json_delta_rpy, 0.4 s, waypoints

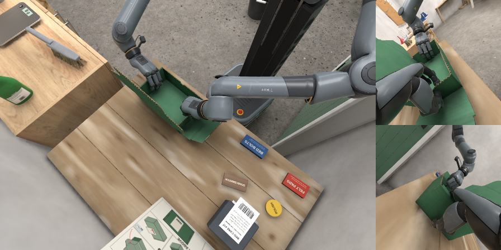R 617 -134 21, 21 36 -91, -21 93 32, 14, tips 15 34 123, 25 66 124, 6 63 124, -14 64 121. L 578 90 42, 0 0 -100, -25 97 0, 0, tips 17 -36 108, 24 -50 109, 6 -45 64, -14 -42 57. Base. Camera 783 318 754, -20 -27 -94, -76 65 -2

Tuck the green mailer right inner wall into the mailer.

{"right": {"position": {"x": -0.6, "y": -2.2, "z": -10.5}, "rotation": {"roll": 0.8, "pitch": 0.1, "yaw": 0.5}, "grip": 0.00, "thumb": {"thumb_x": 2.3, "thumb_y": 8.9, "thumb_z": -2.6}, "index": {"index_x": 0.2, "index_y": -2.2, "index_z": -0.2}, "middle": {"middle_x": 0.0, "middle_y": -0.9, "middle_z": 0.1}, "ring": {"ring_x": -0.1, "ring_y": -0.1, "ring_z": -0.1}}, "left": {"position": {"x": -1.0, "y": 1.2, "z": -3.0}, "rotation": {"roll": 0.5, "pitch": 0.1, "yaw": -0.6}, "thumb": {"thumb_x": 0.0, "thumb_y": 2.6, "thumb_z": 0.0}, "index": {"index_x": 0.0, "index_y": -2.0, "index_z": 0.3}, "middle": {"middle_x": 0.0, "middle_y": -0.1, "middle_z": 0.0}, "ring": {"ring_x": 0.2, "ring_y": 0.7, "ring_z": 0.4}}}
